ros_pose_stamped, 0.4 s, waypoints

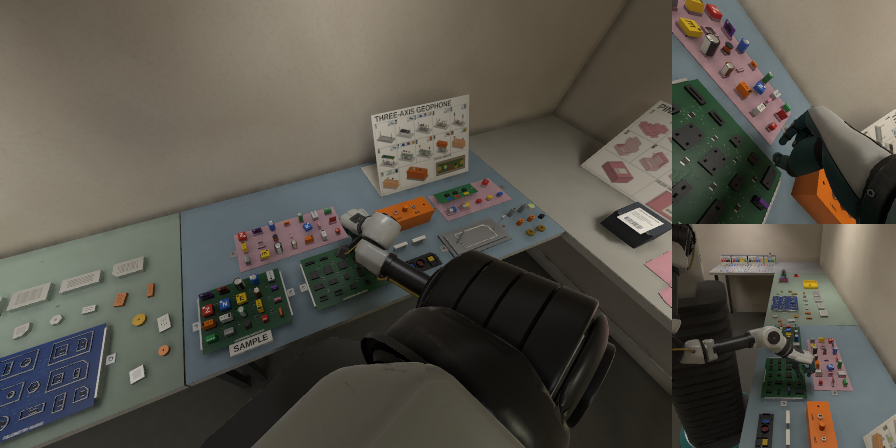R 377 -408 70, 11 -19 -98, 99 -10 13, 5, tips 15 32 124, 15 61 125, 7 44 74, -10 40 66, -21 39 60. Base. Head -41 52. Camera 46 -54 737, 47 -41 -78, -66 -75 0
pose: {position: {x: 0.3773, y: -0.4079, z: 0.0696}, orientation: {x: 0.741, y: 0.663, z: -0.021, w: 0.106}}
gripper: {position: 0.0055}
thumb: {thumb_x: 0.0149, thumb_y: 0.0322, thumb_z: 0.1243}
index: {index_x: 0.0155, index_y: 0.0613, index_z: 0.1253}
middle: {middle_x: 0.0067, middle_y: 0.0439, middle_z: 0.0743}
ring: {ring_x: -0.0096, ring_y: 0.0402, ring_z: 0.0663}
little: {little_x: -0.0212, little_y: 0.0391, little_z: 0.0595}
base: {forward: 0.0000, left: 0.0000, turn_left: 0.000}
head: {pan: -0.720, tilt: 0.900}

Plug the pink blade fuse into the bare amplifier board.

pose: {position: {x: 0.4461, y: -0.3954, z: 0.0624}, orientation: {x: 0.537, y: 0.838, z: -0.005, w: 0.101}}
gripper: {position: 0.0062}
thumb: {thumb_x: 0.0149, thumb_y: 0.0315, thumb_z: 0.1244}
index: {index_x: 0.0154, index_y: 0.0616, index_z: 0.1255}
middle: {middle_x: 0.0066, middle_y: 0.0439, middle_z: 0.0742}
ring: {ring_x: -0.0096, ring_y: 0.0403, ring_z: 0.0659}
little: {little_x: -0.0206, little_y: 0.0386, little_z: 0.0599}
base: {forward: 0.0000, left: 0.0001, turn_left: 0.000}
